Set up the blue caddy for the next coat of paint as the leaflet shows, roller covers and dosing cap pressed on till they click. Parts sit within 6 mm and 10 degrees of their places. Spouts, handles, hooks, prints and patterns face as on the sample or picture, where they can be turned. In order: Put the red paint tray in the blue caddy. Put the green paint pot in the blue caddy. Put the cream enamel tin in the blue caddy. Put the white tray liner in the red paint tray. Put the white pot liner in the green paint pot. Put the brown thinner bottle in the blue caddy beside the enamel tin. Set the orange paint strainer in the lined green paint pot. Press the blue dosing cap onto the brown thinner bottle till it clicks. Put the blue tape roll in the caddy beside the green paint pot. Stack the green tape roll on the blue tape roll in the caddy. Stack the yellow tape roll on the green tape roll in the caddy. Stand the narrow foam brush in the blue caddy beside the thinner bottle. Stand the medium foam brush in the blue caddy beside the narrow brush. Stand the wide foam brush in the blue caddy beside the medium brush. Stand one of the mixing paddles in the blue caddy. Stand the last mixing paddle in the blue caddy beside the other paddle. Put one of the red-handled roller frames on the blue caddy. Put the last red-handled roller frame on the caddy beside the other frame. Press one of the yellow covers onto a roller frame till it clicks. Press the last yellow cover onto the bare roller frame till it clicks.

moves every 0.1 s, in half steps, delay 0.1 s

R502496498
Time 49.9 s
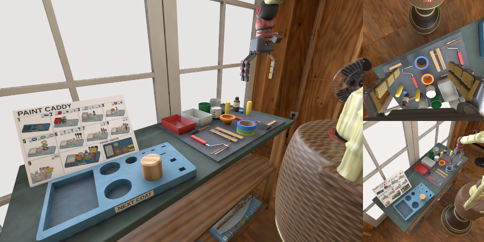C522 R590530444500600499404500471132e607398362

hold
Re500508502
Re502516498
R504496497e502524491
Re502528489
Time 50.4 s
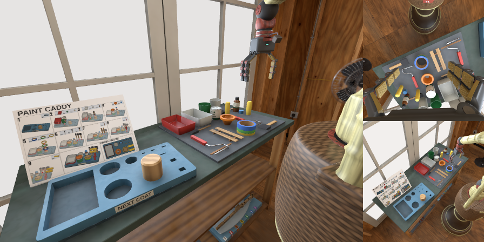C522 R590530444500600499404500471132e608400360

Re504532487
Re502534487
Re502536487
Re502536489
